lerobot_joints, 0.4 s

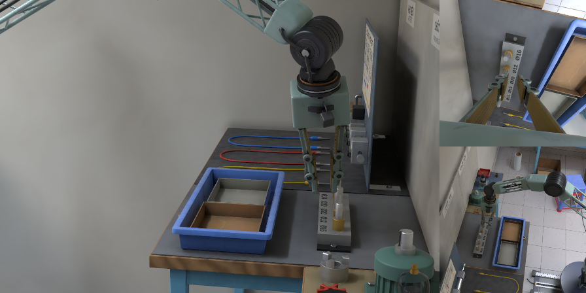R joints 12 56 67 23 58 62, 1021 -104 126, 9 31 -95, -99 -4 -11, 28. Torso joints 162. Camera 974 -1686 609, -11 96 -25, 99 12 1
{"j1.pos": 12.4, "j2.pos": 55.9, "j3.pos": 67.1, "j4.pos": 22.7, "j5.pos": 57.6, "j6.pos": 62.2, "grip.pos": 16, "t1.pos": 162.3}

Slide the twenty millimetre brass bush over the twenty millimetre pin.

{"j1.pos": 10.1, "j2.pos": 48.8, "j3.pos": 83.0, "j4.pos": 15.2, "j5.pos": 44.3, "j6.pos": 51.9, "grip.pos": 16, "t1.pos": 162.1}
